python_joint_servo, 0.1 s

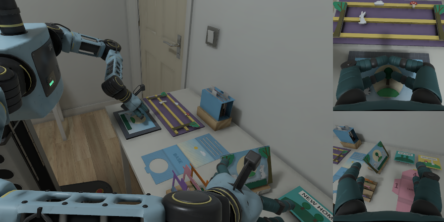R joints 79 84 -79 71 139 -52 27, 580 -505 223, 73 45 -51, 52 -85 0, 112, tips 19 -66 131, 19 66 131, -19 66 131, -19 -66 131. L joints 67 31 -99 121 -154 96 19, 441 91 22, 60 18 -78, 28 -96 0, 0, tips 19 7 108, 19 -7 108, -19 -13 109, -19 13 110. Torso joints 669. Base. Camera 363 -705 565, 19 81 -56, 98 -21 3
right.servo_j([1.378, 1.467, -1.375, 1.242, 2.419, -0.905, 0.478])
right.gripper.move(0.112)
right.move_thumb(0.019, -0.066, 0.131)
right.move_index(0.019, 0.066, 0.131)
right.move_middle(-0.019, 0.066, 0.131)
right.move_ring(-0.019, -0.066, 0.131)
left.servo_j([1.176, 0.548, -1.723, 2.113, -2.682, 1.680, 0.340])
left.gripper.move(0.000)
left.move_thumb(0.019, 0.007, 0.108)
left.move_index(0.019, -0.007, 0.108)
left.move_middle(-0.019, -0.013, 0.109)
left.move_ring(-0.019, 0.013, 0.110)
torso.move(0.669)
base.move(0.000, 0.000, 0.000)

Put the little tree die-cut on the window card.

left.servo_j([1.184, 0.540, -1.745, 2.118, -2.671, 1.682, 0.370])
left.move_thumb(0.019, 0.006, 0.108)
left.move_middle(-0.019, -0.009, 0.107)
left.move_ring(-0.019, 0.010, 0.108)
